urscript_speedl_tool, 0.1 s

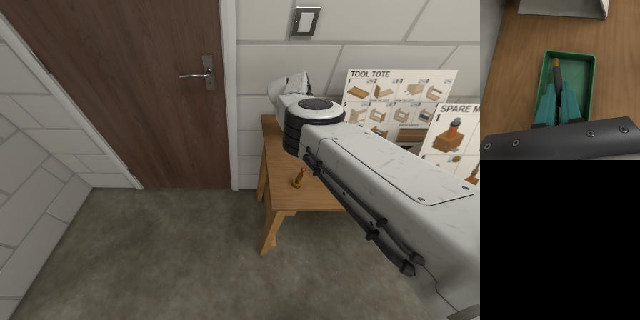R 253 504 614, 52 84 16, 29 0 -96, 10. Base. Head -25 50. Camera 555, 0 77 64, 100 0 0

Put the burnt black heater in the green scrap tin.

speedl(in_tool([-0.033, 0.002, 0.063, 0.00, 0.00, 0.00]), a=5)
rq_move(255)
set_base([0.000, 0.000, 0.00])
set_head([0.00, 0.00])
